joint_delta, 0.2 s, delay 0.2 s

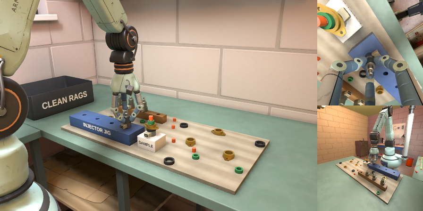R joints -20 12 123 -5 37 -105, 349 131 88, -1 0 -100, -63 78 0, 16, tips 0 -16 147, 15 8 147, -13 7 146. Torso joints 268. Base. Camera -40 -561 398, 57 76 -33, 79 -61 -2

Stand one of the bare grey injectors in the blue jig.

R500505501499494501485t500505498i493495497m506496497 B500500500
